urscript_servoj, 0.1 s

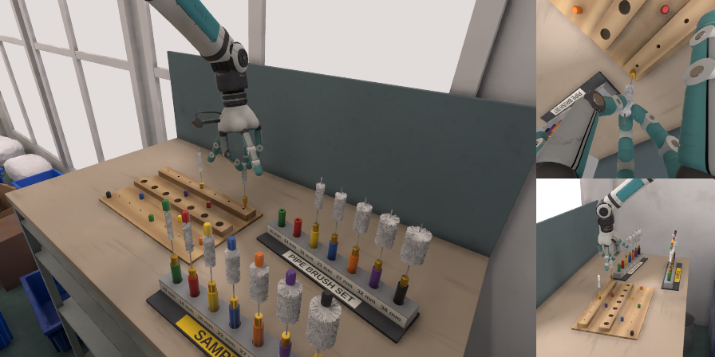R joints -20 52 77 -14 55 24, 668 172 164, 2 -20 -98, 100 8 0, 7, tips 0 -11 146, 106 -35 135, 7 10 146, -7 9 146, -110 -35 132. Torso joints 841. Base. Camera 288 -454 517, 52 71 -47, 81 -58 2
servoj([-0.3523, 0.9018, 1.3477, -0.2420, 0.9573, 0.4186])
rq_move(243)
set_thumb([0.000, -0.011, 0.146])
set_index([0.106, -0.035, 0.135])
set_middle([0.007, 0.010, 0.146])
set_ring([-0.007, 0.009, 0.146])
set_little([-0.110, -0.035, 0.132])
set_torso([0.841])
set_base([0.000, 0.000, 0.0000])

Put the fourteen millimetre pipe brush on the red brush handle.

servoj([-0.3052, 0.8441, 1.3687, -0.2396, 0.9845, 0.3638])
rq_move(246)
set_thumb([0.000, 0.012, 0.129])
set_index([0.102, -0.033, 0.138])
set_middle([-0.006, -0.008, 0.131])
set_ring([0.007, -0.008, 0.131])
set_little([-0.104, -0.033, 0.137])
set_base([0.000, 0.000, -0.0001])
